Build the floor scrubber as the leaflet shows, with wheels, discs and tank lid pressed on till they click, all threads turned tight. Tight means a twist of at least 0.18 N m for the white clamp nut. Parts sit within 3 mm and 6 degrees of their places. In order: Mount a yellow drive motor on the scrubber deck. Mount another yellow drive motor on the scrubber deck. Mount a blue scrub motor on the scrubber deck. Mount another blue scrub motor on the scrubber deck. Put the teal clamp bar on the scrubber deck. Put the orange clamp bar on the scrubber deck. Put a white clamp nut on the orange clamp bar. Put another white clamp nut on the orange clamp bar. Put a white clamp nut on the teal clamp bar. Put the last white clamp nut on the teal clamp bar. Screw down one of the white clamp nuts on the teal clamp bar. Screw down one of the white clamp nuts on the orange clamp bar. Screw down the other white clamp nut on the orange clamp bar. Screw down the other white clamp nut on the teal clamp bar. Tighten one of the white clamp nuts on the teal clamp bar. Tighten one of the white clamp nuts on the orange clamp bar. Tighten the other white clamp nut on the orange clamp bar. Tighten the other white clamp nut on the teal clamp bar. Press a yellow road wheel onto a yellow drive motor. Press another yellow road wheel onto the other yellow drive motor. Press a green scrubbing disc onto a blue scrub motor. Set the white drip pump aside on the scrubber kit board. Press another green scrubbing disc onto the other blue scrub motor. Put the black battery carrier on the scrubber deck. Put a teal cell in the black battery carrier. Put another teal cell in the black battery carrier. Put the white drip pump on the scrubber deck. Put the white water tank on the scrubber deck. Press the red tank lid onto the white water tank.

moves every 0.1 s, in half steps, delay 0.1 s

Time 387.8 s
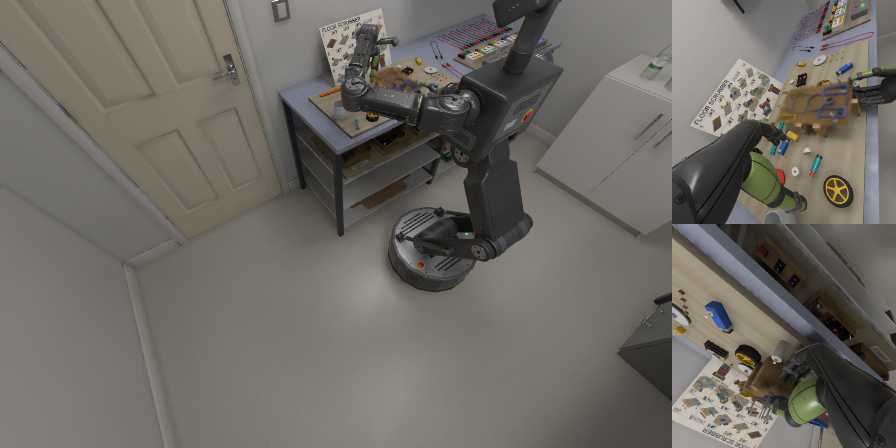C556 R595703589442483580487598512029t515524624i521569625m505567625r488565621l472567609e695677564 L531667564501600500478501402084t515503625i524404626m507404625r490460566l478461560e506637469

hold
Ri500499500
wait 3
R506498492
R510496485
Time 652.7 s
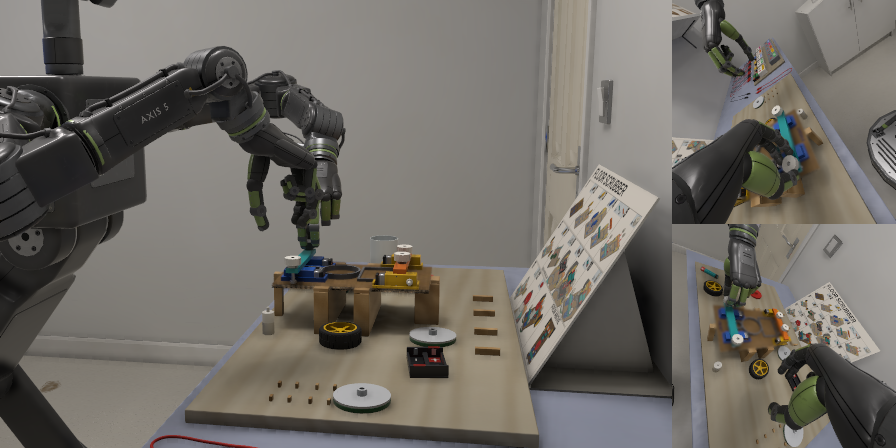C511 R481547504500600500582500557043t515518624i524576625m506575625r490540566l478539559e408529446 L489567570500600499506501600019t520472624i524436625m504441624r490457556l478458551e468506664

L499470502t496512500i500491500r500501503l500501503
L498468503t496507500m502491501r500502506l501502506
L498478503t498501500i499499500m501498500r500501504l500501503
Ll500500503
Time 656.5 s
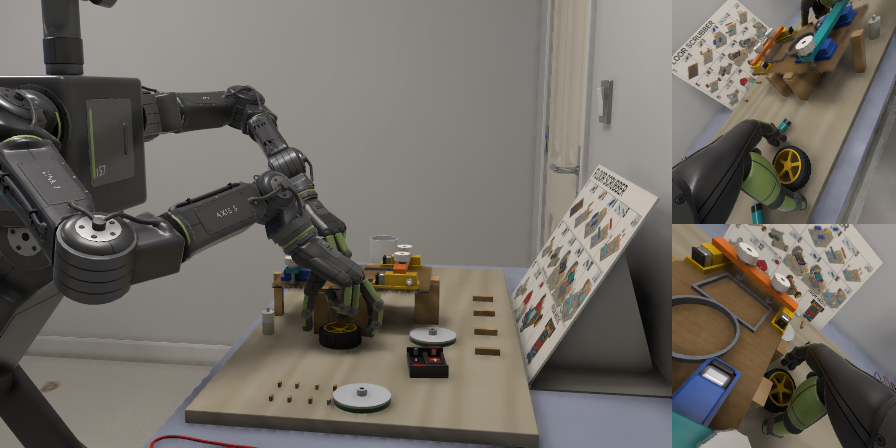C511 R501591521500600500598500482082t515498624i524595625m507595625r490540566l478539559e426552466 L493591610500600500424500565082t515502624i524405626m506405625r490460566l479461560e446513690

R498498499
hold
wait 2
Rt500513500i500487500m500488500 Lt500488500i500511500m500512500
hold
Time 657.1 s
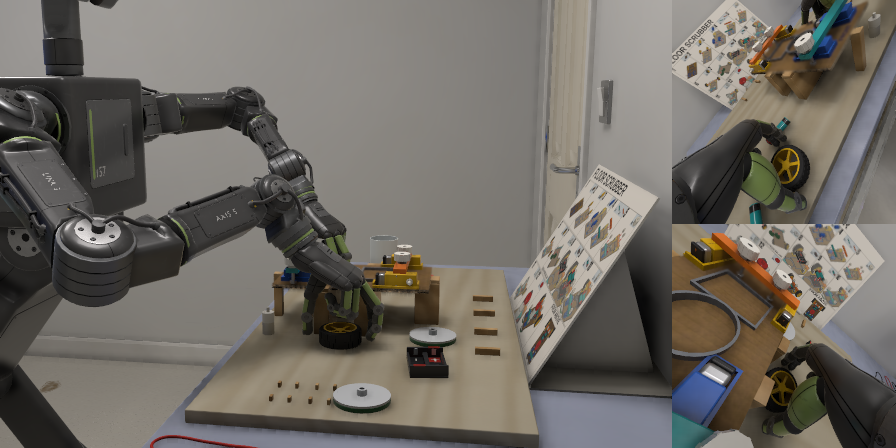C511 R501592521500600500598500482082t515498624i524595625m507595625r490540566l478539559e426553466 L493591610500600500424500565082t515502624i524405626m506405625r490460566l479461560e446514690

Rt500512500i500488500m500488500 Lt500489500i500511500m500512500
Rt500499500i500499500m500495500 Lt500497500i500504500m500505500
Rt501510500i499495500m500496499 Lt499502500i500499500m500499500
Rt503535494i498484498m499486496r500500498l501501498 Lt501478498i499509499m500510498r500500499l500500499
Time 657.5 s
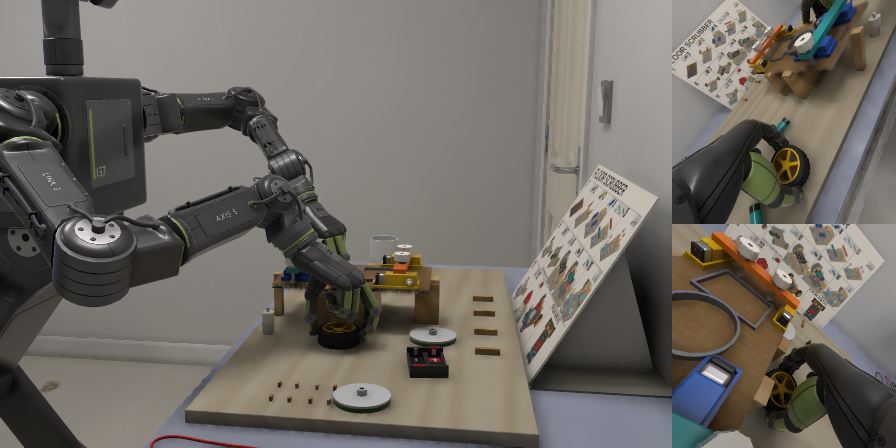C511 R501592521500600500598500482061t515507624i524583625m507584626r490540566l478539559e426553466 L493591610500600500424500565061t516492625i524416626m506416626r490460566l479461560e446514690

Rt505555483i498473495m499476493r500500497 Lt503455489i498521497m500521494r500500497l500500497
Rt506559477i498469493m499472491r500500497l501501497 Lt506441477i498531493m499530490l501500497
Ri497468492m500470490r500500497 Lt505444478r500500497
Rt505553481i497470494m500472492r500500497l500500498 Lt505446479i497531493m500531490r500500497l501499497
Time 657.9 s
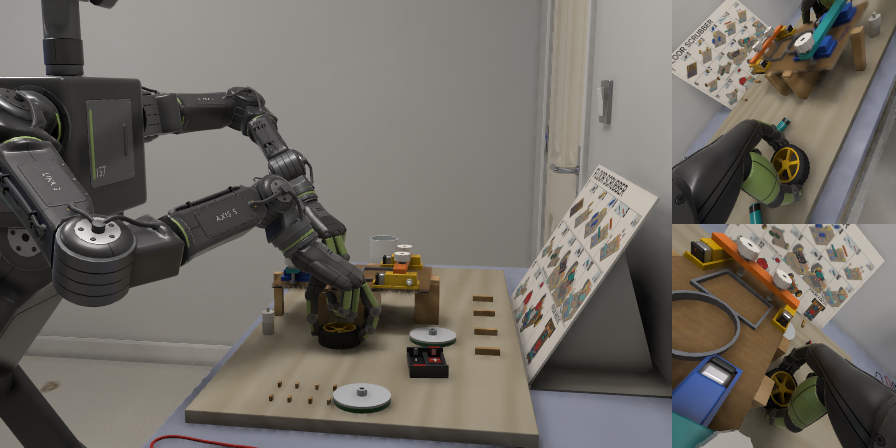C511 R501592521500600500598500482057t515511625i524583625m506583625r490540564l479540557e426553466 L493591610500600500424500565056t516489624i524417625m506417625r490460564l479461557e446514690

Rt503546486i497474496m500476494r500500497l500500498 Lt504452484i498527495m501527493
Rt502538491i498479497m499480496r500500497l500500498 Lt503459488i498523496m501523494r500500497l500500498
Rt501530494i498483498m500484497r500501497l500501498 Lt501467493i498518498m500519496r500500497l500500498
R498480499t503543488i497476496m499477494r500501497l500501498 L504484498496496502500t503454485i497526495m499526492l500500498
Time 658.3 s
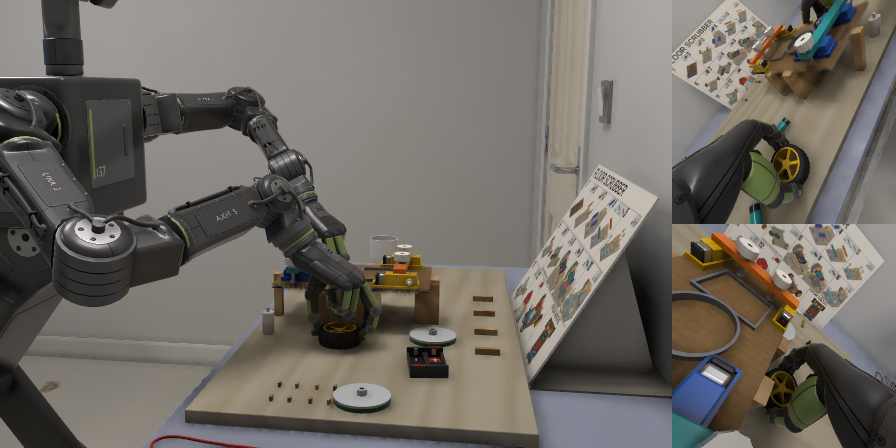C511 R501592521500600500598500482057t515511625i525583626m506583625r490540560l479540554e426552466 L493591610500600500424500565057t516489625i524417625m506417625r491460560l479460554e446514690

R498448499t506557477i497468492m499469490l500501498 L514458492490490510500t505444477i497532492m499531489r499499498l500499498
R501420498506502501500t506558475i497467491m499469489r500501498 L527448485482482520500t505442476i497533492m499532489r499499498
R507406495518506506500t507560473i496464490m500466488l500501499 L541460477473474531500l500499499e522478482
R518416489533512507500r500501499 L551474472467470537500m500532489r500499499l500499499e530486476
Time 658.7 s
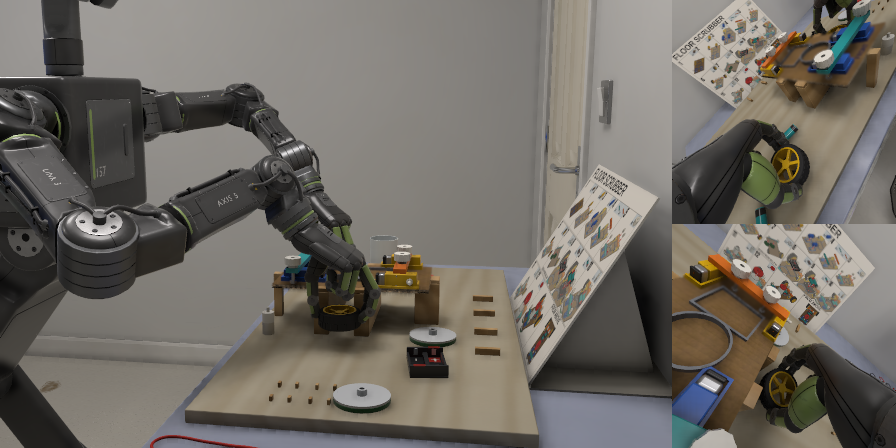C511 R501583521500600502598501481057t514511624i525582625m505583625r490541557l478541552e428549466 L496585608492599492420498560056t516489625i524418625m505417625r490459558l479460552e446511690

R524448486545518510500 L554480471465468537500e530498476
R526480483553522512500t507561473r499502499 L551484472465468537500
R527496481556522511500 L550488473464466539500t506442475r500498499
R526506483556522511500 L548490472464466539500
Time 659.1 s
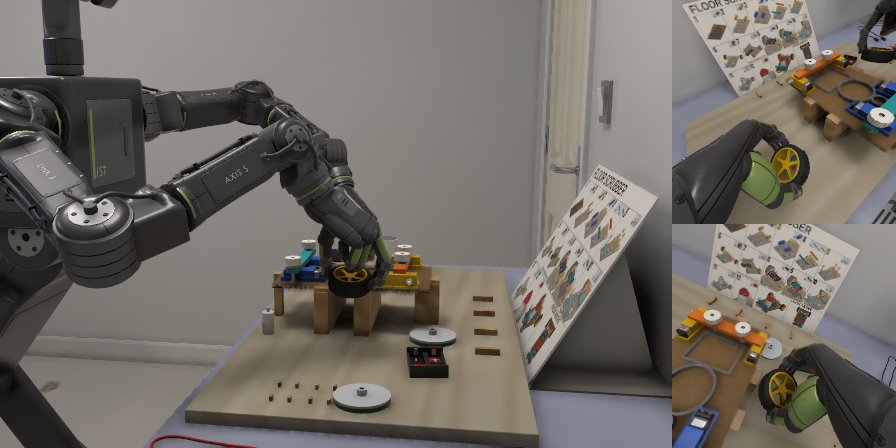C511 R506571520495594533595515472057t514510625i524581625m506582625r490542556l478542551e428547464 L506580601470588464410487542056t515489625i524418625m506417625r490459557l478459551e453510684

R527508485554522510500 L546488473465468537500
R526510487556522511500 L546488473463468536500
R526512487555522513500 L547490471463466536500
R526512487555522513500 L547490471464466539500
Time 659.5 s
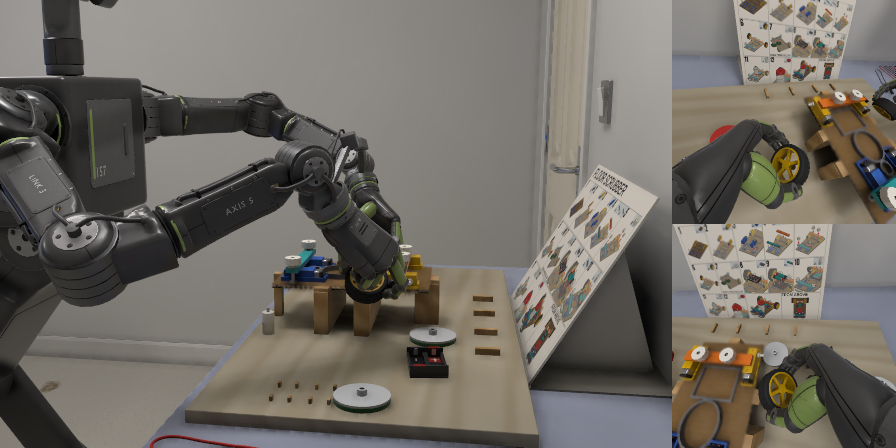C511 R512572518495572569588536468057t514510625i524581625m506582625r490543556l478542551e424552465 L517577594460564435408469526056t515489625i524418625m506417625r490457556l478459551e458518679

R526512487554522510500 L545490470464468539500
R522514490551522511500 L543490469465468537500
R521514491550522510500 L542492471465468537500e513554470
R521512496548520509500 L542494471465468537500e506566469
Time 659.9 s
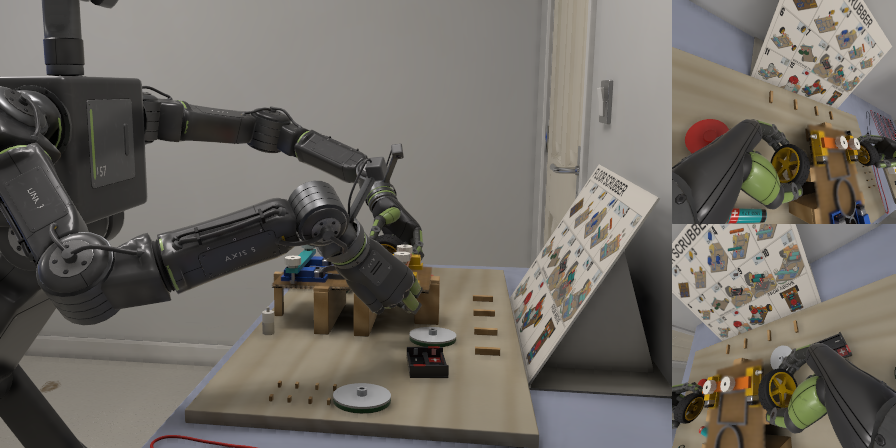C511 R519574516503539592578556473057t514510625i524581625m506582625r490543556l478542551e422559468 L527574587464532412416448515056t515489625i524418625m506417625r490457556l478459551e462526673

R520510498545518510500 L540500470467468537500e503568467
R518508508539516509500 L531504467474474529500e503558467
R514506520527512506500 L509514464487486515500e502540473
R510502519516506505500 L497512468
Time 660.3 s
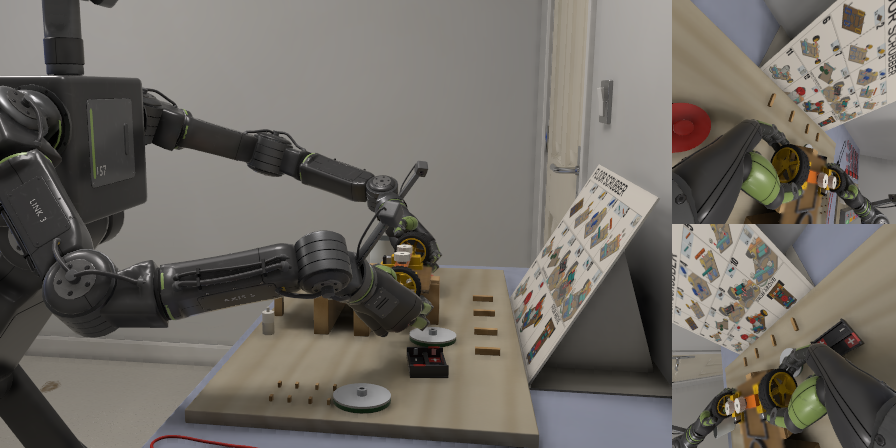C511 R524576516515507599571569484057t514510625i524581625m506582625r490543556l478542551e422565474 L537573579480502402429430513056t515489625i524418625m506417625r490457556l478459551e463540667

R503500511 L494504483
hold
hold
hold
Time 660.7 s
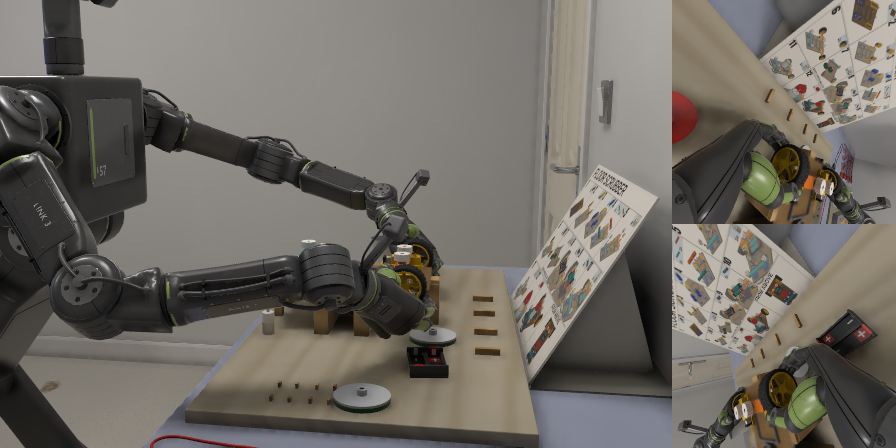C511 R526576519518500598569571487057t514510625i524581625m506582625r490543556l478542551e423567476 L537575575482500402431429513056t515489625i524418625m506417625r490457556l478459551e463542664

hold
hold
R497496501 L497498501
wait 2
L497496501
R497498501
hold
R501500503503500499500 L499498495497500501500
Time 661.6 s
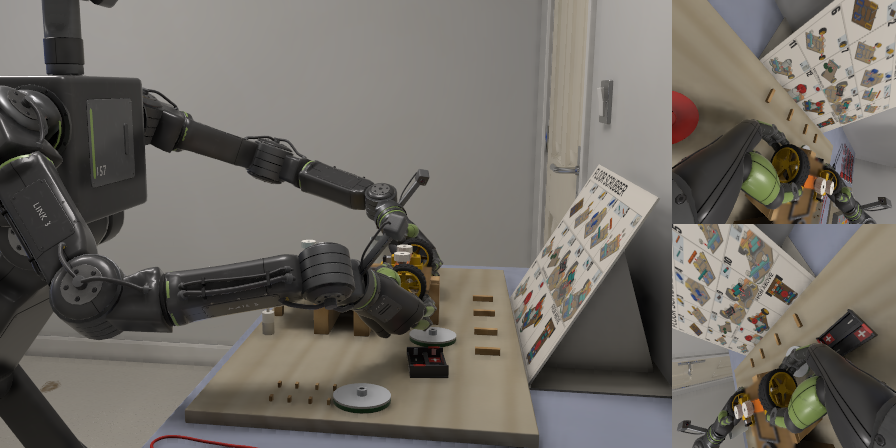C511 R525576519518501598569571487057t514510625i524581625m506582625r490543556l478542551e422567476 L537575575482500402430429512056t515489625i524418625m506417625r490457556l478459551e463542665

R503500506505498499500 L499500490495500501500
R507500508 L498500487
R507500508503498499500 L497500489498500499500
R502500508 L496498491
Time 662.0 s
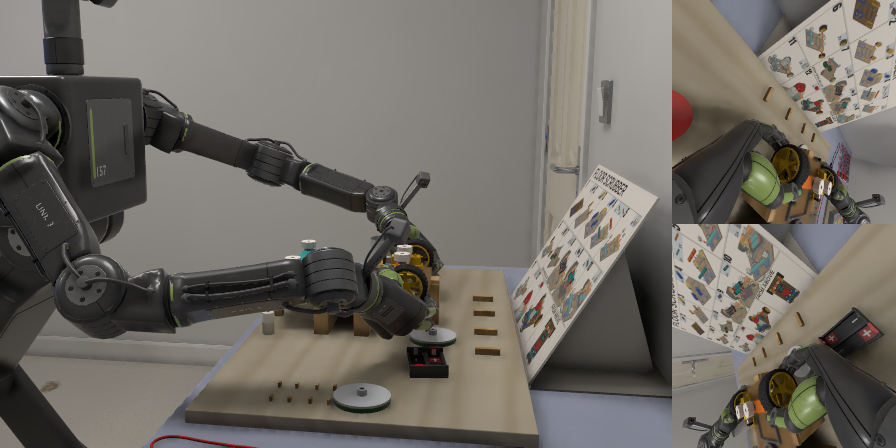C511 R526576520517498599570571490057t514510625i524581625m506582625r490543556l478542551e424567478 L537575574482497402431429514056t515489625i524418625m506417625r490457556l478459551e463543663

R498498511 L494498490
R498498511
R500498512
hold
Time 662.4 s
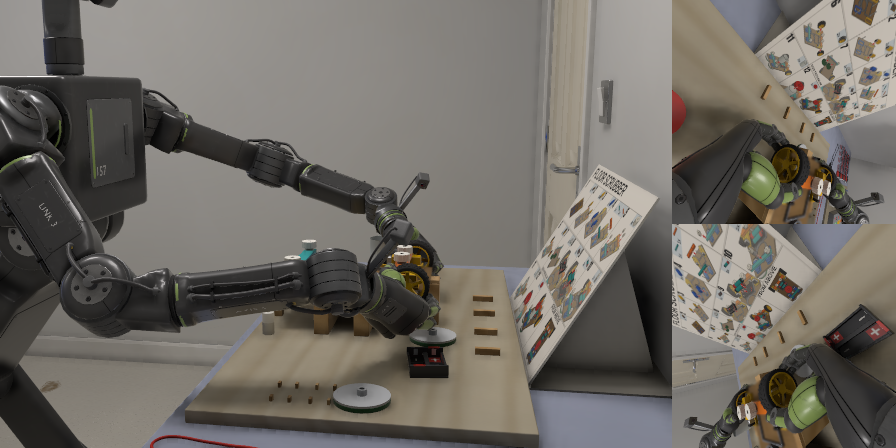C511 R527577522516497599570571491057t514510625i524581625m506582625r490543556l478542551e425567479 L536575572483497402431429514056t515489625i524418625m506417625r490457556l478459551e463544663

R498498499 L498498499
hold
hold
hold
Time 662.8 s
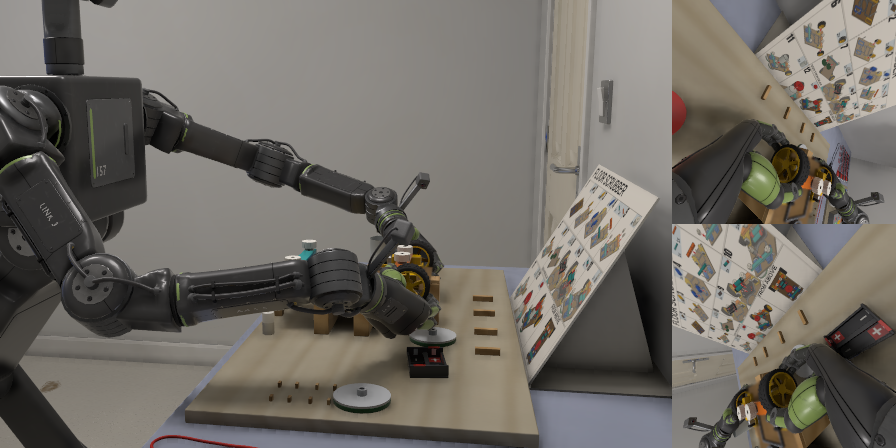C511 R527577522516497599570571491057t514510625i524581625m506582625r490543556l478542551e425567479 L536575572482497402431429514056t515489625i524418625m506417625r490457556l478459551e463544663

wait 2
R498496508 L495496493
R500496516 L495496485
R500498521 L493498480
R501498526i497466491m499468490 L492498474
R501498531 L490496469
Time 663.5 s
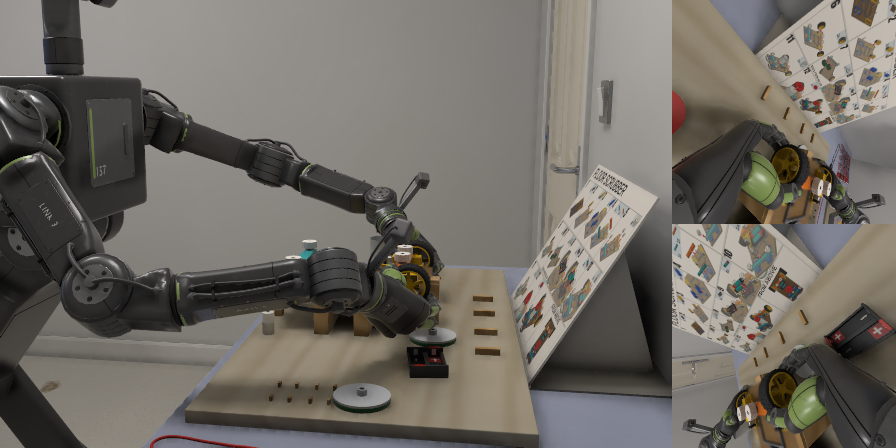C511 R528577523517498599569571490057t514510625i524581625m506582625r490543556l478542551e425567479 L537575572483498401430430513056t515489624i524418625m506418625r490457556l478459551e464544663

R501498535m500468489 L489496466
R500498537
R501496535 L488496465
hold
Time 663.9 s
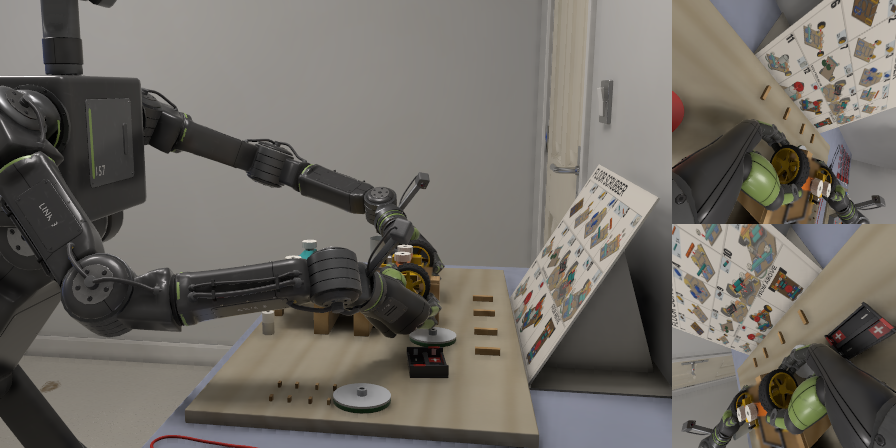C511 R528577523517498598569571489057t514509624i524580625m506581625r490543556l478542551e425567480 L537575571484498401430429513056t515490624i524419625m506419624r490457556l478459551e464544662

hold
R499496525 L489496475
R497496517 L491496483
R497496510 L492496491
R495494504 L492496498
